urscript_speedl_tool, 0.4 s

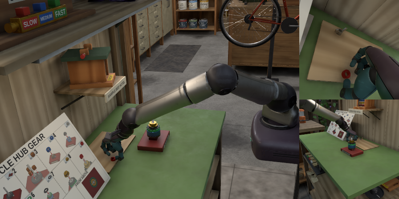R -196 755 1146, 0 100 0, -77 0 64, 19, tips 17 23 107, 17 70 108, 6 44 74, -10 40 66, -21 39 60. Base. Camera 770, -3 40 91, 100 7 0

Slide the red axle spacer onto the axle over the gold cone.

speedl(in_tool([-0.001, -0.001, 0.017, 0.02, 0.00, 0.00]), a=5)
rq_move(205)
set_thumb([0.000, 0.000, 0.000])
set_index([0.000, 0.000, 0.000])
set_middle([0.000, 0.000, 0.000])
set_ring([0.000, 0.000, 0.000])
set_little([0.000, 0.000, 0.000])
set_base([0.000, 0.000, 0.000])
